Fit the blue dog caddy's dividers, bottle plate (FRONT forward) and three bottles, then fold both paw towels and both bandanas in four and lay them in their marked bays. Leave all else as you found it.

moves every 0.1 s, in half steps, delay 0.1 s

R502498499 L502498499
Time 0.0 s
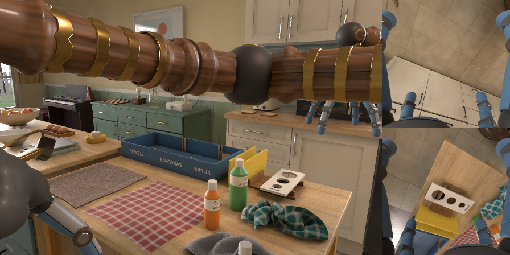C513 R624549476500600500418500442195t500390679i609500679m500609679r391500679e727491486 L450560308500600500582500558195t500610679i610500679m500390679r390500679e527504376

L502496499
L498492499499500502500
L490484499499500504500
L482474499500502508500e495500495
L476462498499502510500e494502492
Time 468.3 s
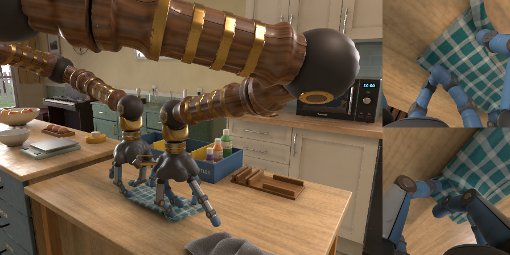C513 R489604437500600500567500574080t500476679i483500650m500575679r354500658e546500357 L452604470500600499568501574081t500577679i639500661m500477679r517500649e371504528

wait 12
R498502499500500500500 L498502499500500500500
hold
R498502499500500500500 L496502499501500498500
hold
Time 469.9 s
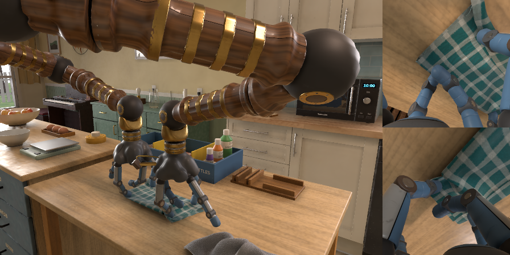C513 R489604437500600500567499574080t500476679i483500650m500576679r354500658e546500357 L452604470500600500568500574082t500579679i639500661m500477678r517500649e371504528

R498502499500500500500 L498502499
R498504499501500498500 L498504499502498499500
hold
hold
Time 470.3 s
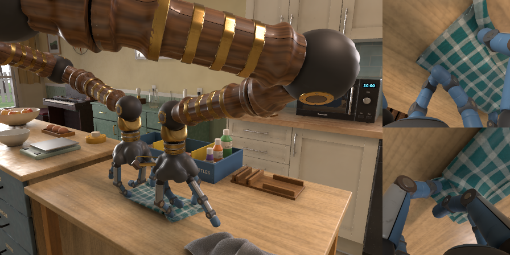C513 R489604437501600501567499574081t500477678i483500650m500578679r354500658e546500357 L452604469501600501567498574082t500579679i639500661m500478678r517500649e371504528

R500504500502500501500
hold
R498504499501500498500
hold
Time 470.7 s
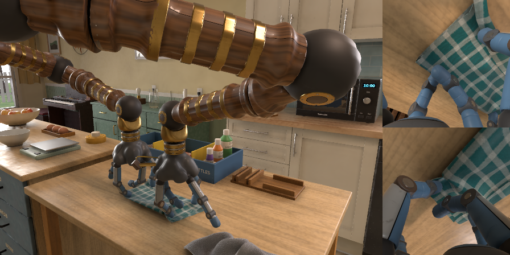C513 R489604437501600501567498574082t500477678i483500650m500578679r354500658e546500357 L452604469501600501567499574082t500579679i639500661m500478678r517500649e371504528

hold
hold
Rm500512499
Rm500508501
hold
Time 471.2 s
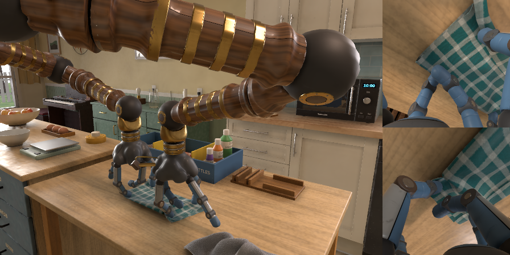C513 R489604437501600501567498574087t500477678i483500650m500584679r354500658e546500357 L452604469501600501567499574082t500579679i639500661m500478678r517500649e371504528

Rm500504501
Rm500505501
Rm500505500
Rm500506500
Rm500506500
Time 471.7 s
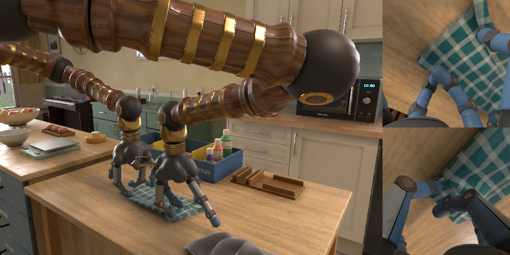C513 R489604437501600501567498574096t500477678i483500650m500593680r354500658e546500357 L452604469501600501567499574082t500579679i639500661m500478678r517500649e371504528

hold
Rm500505500
Rm500505500
Rm500505500
Rm500505500 Lt500512500
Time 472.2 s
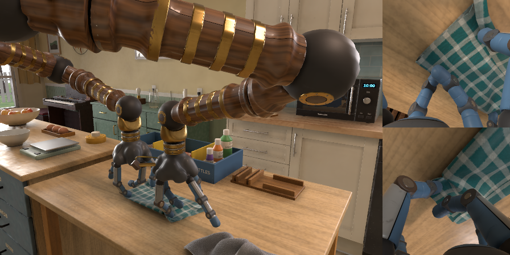C513 R489604437501600501567498574104t500477678i483500650m500601680r354500658e546500357 L452604469501600501567499574082t500579679i639500661m500478678r517500649e371504528

Rm500506499 Lt500504502
Rm500506499 Lt500503502
Rm500505499 Lt500503502
Lt500505501
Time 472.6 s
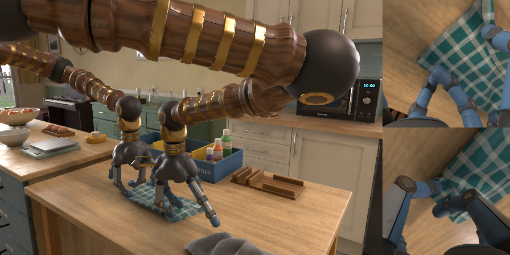C513 R489604437501600501567498574111t500477678i483500650m500608679r354500658e546500357 L452604470501600501567498574088t500585681i639500661m500477678r517500649e371504528

Lt500507501
Lt500508500
Lt500509500
Lt500509499
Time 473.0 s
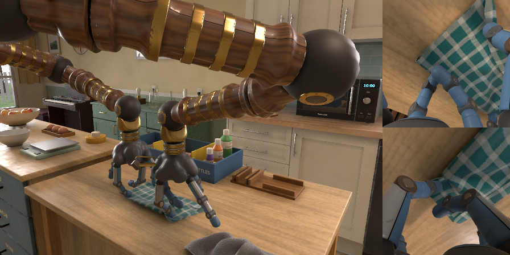C513 R489604437501600501567498574113t500477678i483500650m500610679r354500658e546500357 L452604470502600502567497574094t500591682i639500661m500478678r517500649e371504528

Lt500509499
Lt500509499
Lt500508499
L498504499500500500500t500508498
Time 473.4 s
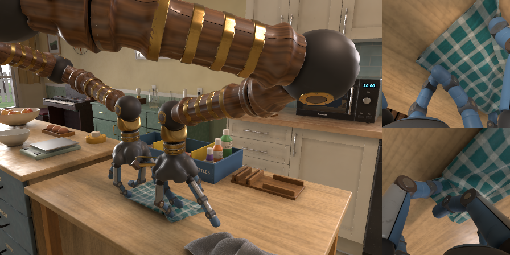C513 R489604437501600501567498574113t500477678i483500650m500610679r354500658e546500357 L452604470502600501567498574105t500602681i639500661m500478678r517500649e371504528

Lt500509498
Lt500508498
Lt500507498
hold
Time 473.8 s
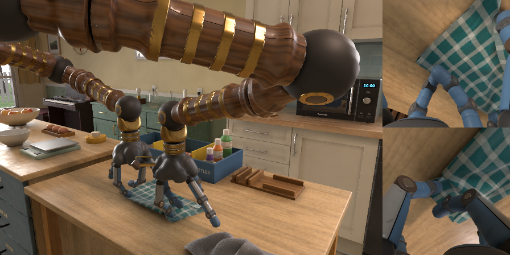C513 R489604437501600501567498574113t500477678i483500650m500610679r354500658e546500357 L452604469501600501567498574114t500612679i639500661m500478678r517500649e371504528

hold
hold
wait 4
R500502500502500499500e499498502
R498502499505500497500e501498498
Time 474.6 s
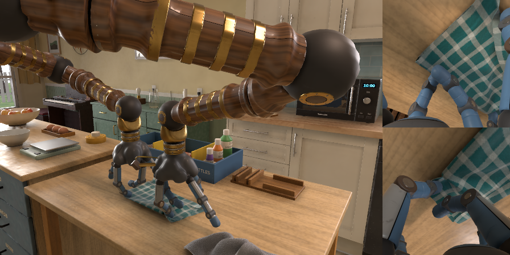C513 R489604437501600502567498574114t500477678i483500650m500610679r354500658e546500357 L452604469501600501567498574118t500615678i639500661m500478678r517500649e371504528

R499502498505500495500
R499502498506500493500
R499502498505500495500
R498502499505500497500
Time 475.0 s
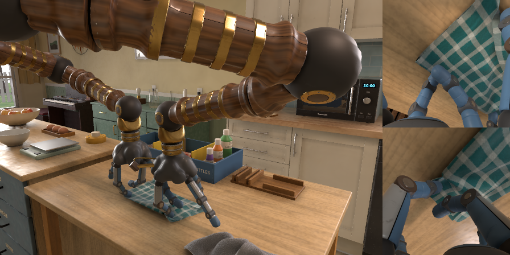C513 R489603437504600505567494574113t500477678i483500650m500610679r354500658e546500356 L452604469501600501567498574118t500615678i639500661m500478678r517500649e371504528

hold
R500502500503500497500
hold
hold
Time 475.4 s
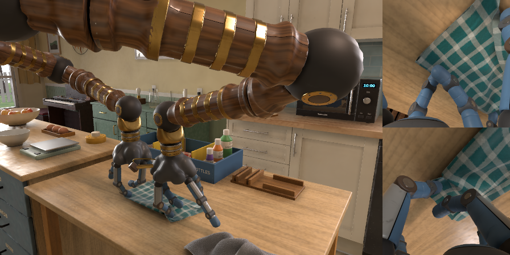C513 R489603437505600507567492574113t500477678i483500650m500610679r354500658e546500355 L452604469501600501567498574118t500615678i639500661m501478678r517500649e371504528

Rm500500499
Rm500493502
Rm500492502
Rm500491502
Rm500493501
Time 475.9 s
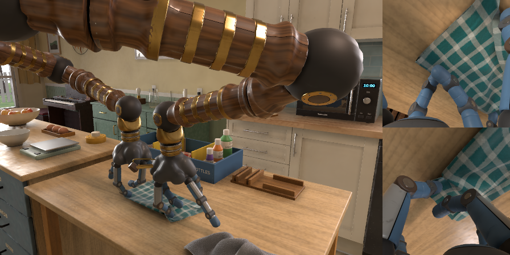C513 R489603437505600507567491574106t500477678i483500650m500603681r354500658e546500355 L452604469501600501567498574118t500615678i639500661m501478678r517500649e371504528

Rm500494501
Rm500494501
Rm500494500
hold
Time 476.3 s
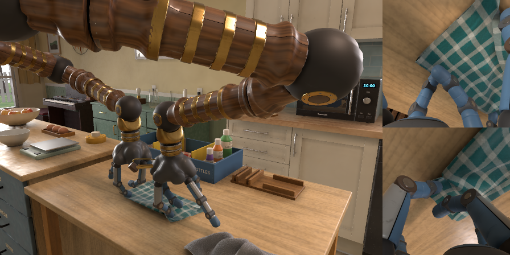C513 R489603437505600507567491574098t500477678i483500650m500595682r354500658e546500355 L452604469501600501567498574118t500615678i639500661m501478678r517500649e371504528

Rm500496500
Rm500495500
Rm500495500
Rm500495500
R500504500500502500500m500495499
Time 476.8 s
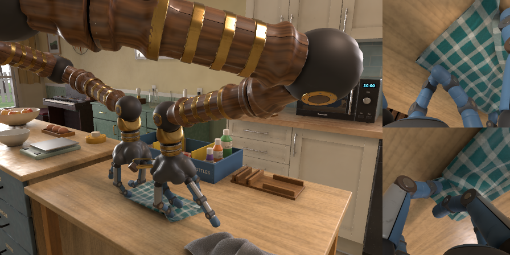C513 R489603437505600507567491574091t500477678i483500650m500588681r354500658e546500355 L452604469501600501567498574118t500615678i639500661m501478678r517500649e371504528

Rm500496499
R500504500498500499500m500496499
R500504500498500501500m500495499
R500504500498500501500m500495499
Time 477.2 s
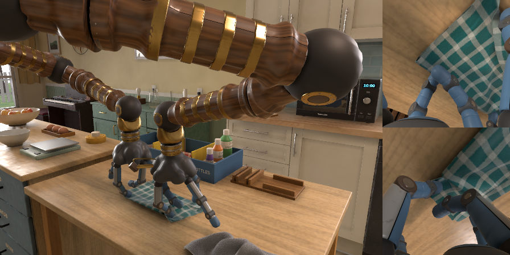C513 R489604437504600505567493574086t500478678i483500650m500583680r354500658e546500356 L452604469501600501567498574118t500615678i639500661m501478678r517500649e371504528

R500504500498500501500m500495499
R500504500498500501500
R500504500495500503500
R500504500
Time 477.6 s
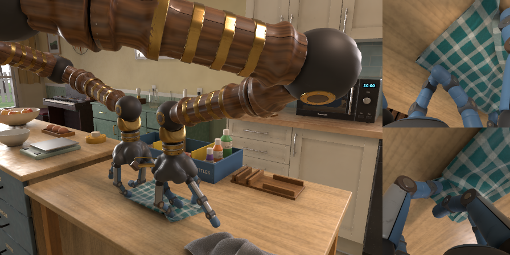C513 R489604437502600502567497574081t500478678i483500650m500578679r354500658e546500357 L452604469501600501567498574118t500615678i639500661m501478678r517500649e371504528

R500504500498500501500
hold
hold
hold
Rt500491498m500508500
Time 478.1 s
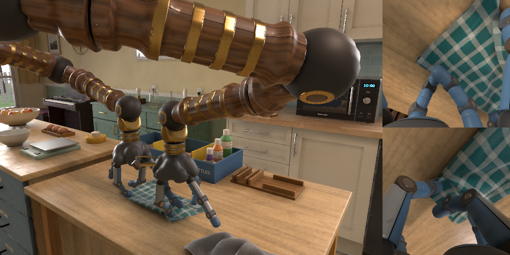C513 R489604437501600501567498574080t500477678i483500650m500577679r354500658e546500357 L452604469501600501567498574118t500615678i639500661m500478678r517500649e371504528

hold
Rt500489500
Rt500484502m500506501
Rt500482503m500505501
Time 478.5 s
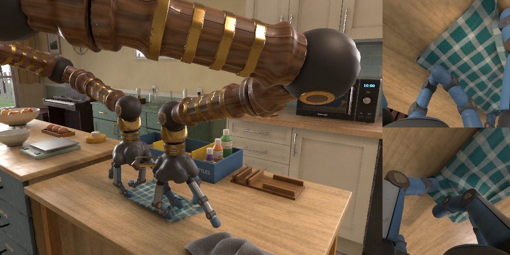C513 R489604437501600502567498574095t500468676i483500650m500582679r354500658e546500357 L452604469501600501567498574118t500615678i639500661m501478678r517500649e371504528

R498502499498500501500t500484503m500506501
Rt500489502m500506500
Rm500506500
Rm499506500
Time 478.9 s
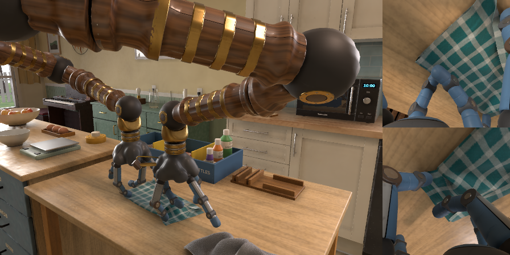C513 R489604437500600501567499574116t500454678i483500650m500590680r354500658e546500357 L452604469501600501567498574118t500615678i639500661m501478678r517500649e371504528

Rm499505500
Rm499505500
Rm499504500
Rm500504500 Lm499493500
Rm500504500
Rm501505500 Lm500493500
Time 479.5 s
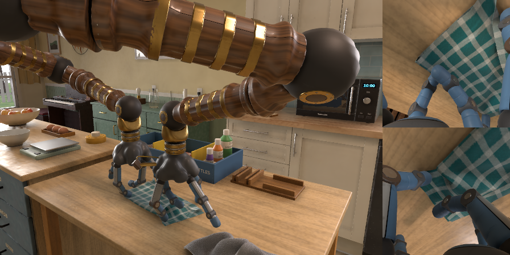C513 R489604437500600500567500574124t500454678i483500650m499597680r354500658e546500357 L452604470501600501567498574119t500615678i639500661m500477677r517500649e371504528

Rm501505500 Lm500493500
Rm501505500 Lm500492501
Rm500505499 Lm500491501
Rm500505499 L498500499m500490502
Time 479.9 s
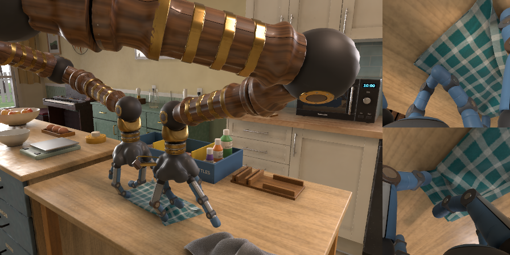C513 R489604437500600500567500574130t500454678i483500650m500603680r354500658e546500357 L452604470501600501567498574124t500615678i639500661m500472676r517500649e371504528

Rm500505499 Lm500489502
Lm500489503
Lm500488503
Lm500488503
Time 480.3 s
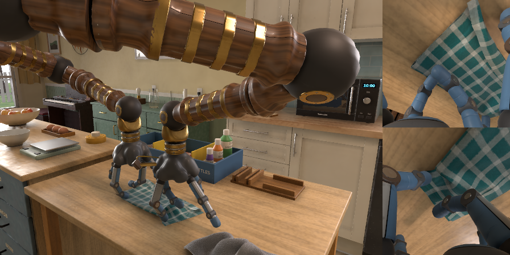C513 R489604437500600500567500574136t500454678i483500650m500609679r354500658e546500357 L452604470501600501567498574132t500615678i639500661m500464676r517500649e371504528

Lm500488503
Lm500489502
hold
hold
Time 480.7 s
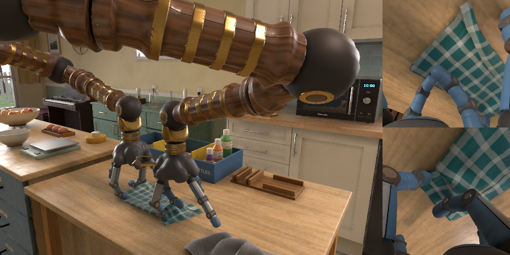C513 R489604437500600500567500574136t500454678i483500650m500610679r354500658e546500357 L452604470501600501567498574139t500615678i639500661m500457677r517500649e371504528

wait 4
R499500498 L496500499
R499498498 L496498499
R498492499 L498494499
R498488499 L498488499500500500500
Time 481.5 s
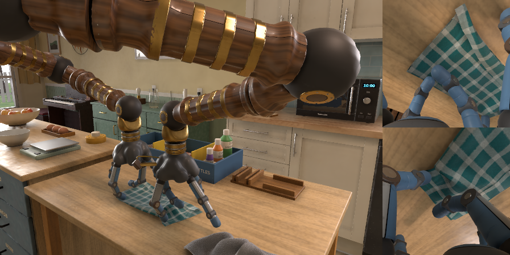C513 R489604437500600500567500574139t500452678i483500650m500610679r354500658e546499357 L452604470501600501567498574143t500615678i639500661m500453678r517500649e371504528

R498484499 L498484499
R498482499 L498482499498500501500
R498480499498500499500e504482507 L498482501
R501482498 L497484503
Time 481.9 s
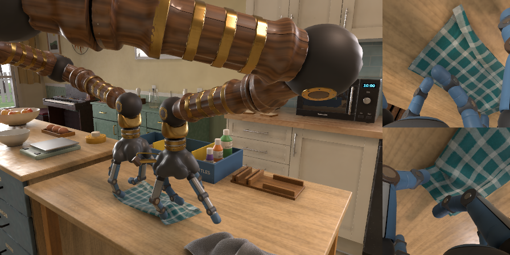C513 R489600437500600501567499574140t500450679i483500650m500610679r354500658e547497357 L452600470500600500567500574145t500615678i639500661m500450679r517500649e370502529

R500488500 L497490503
hold
hold
hold
